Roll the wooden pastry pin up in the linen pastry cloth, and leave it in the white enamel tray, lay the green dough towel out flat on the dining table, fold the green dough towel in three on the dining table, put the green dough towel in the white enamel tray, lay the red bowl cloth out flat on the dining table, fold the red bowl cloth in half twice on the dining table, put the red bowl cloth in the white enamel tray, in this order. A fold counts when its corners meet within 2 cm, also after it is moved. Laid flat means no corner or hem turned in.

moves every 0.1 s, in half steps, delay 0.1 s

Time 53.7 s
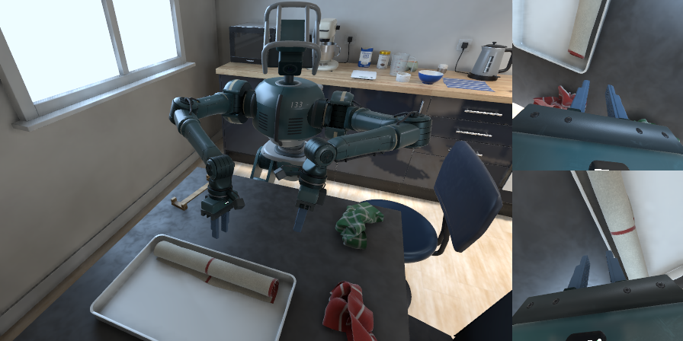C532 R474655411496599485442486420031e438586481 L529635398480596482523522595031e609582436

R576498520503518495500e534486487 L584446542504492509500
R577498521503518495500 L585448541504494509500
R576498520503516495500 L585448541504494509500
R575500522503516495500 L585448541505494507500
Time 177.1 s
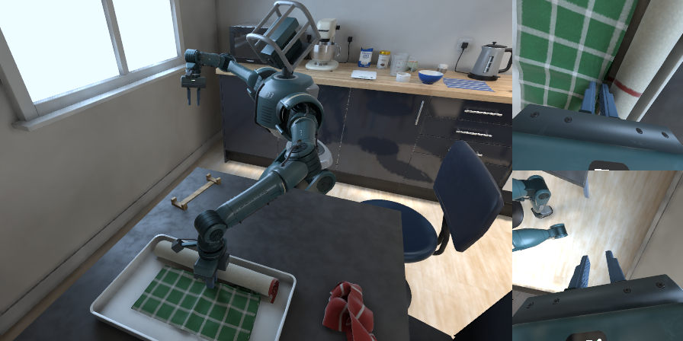C532 R423617588493598484402490482030e456584663 L467672379494600502527500596012e530597420

L498484499500500500500
L500482500
L502484501
L504476502
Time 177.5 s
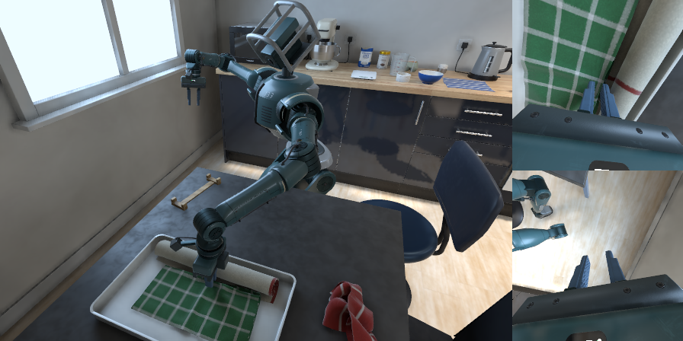C532 R423618589493599484402490482030e456584663 L467670378493600502527499596013e530597420

L505466503
L505462503
L503464504
L503472504
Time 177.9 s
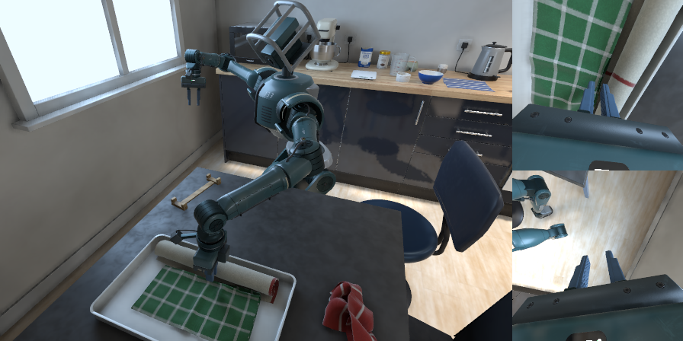C532 R423618589493599484402490482030e456584663 L468664379493600502527500596013e532595420

L504482502
L500492500
hold
hold
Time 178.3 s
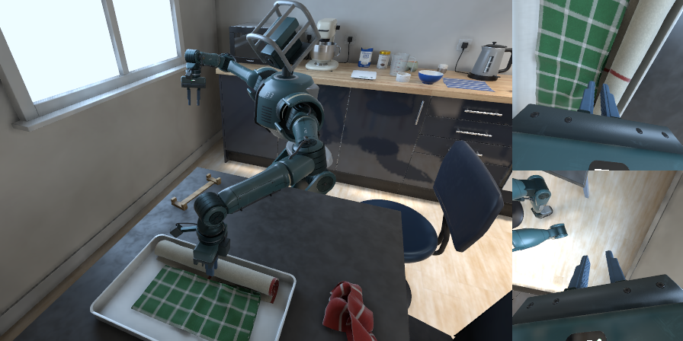C532 R423618589493599484402490482030e456584663 L468659379493600502526500596013e534594420

hold
L513498498501500498518
L526496493499502497500
L551492489497502496500
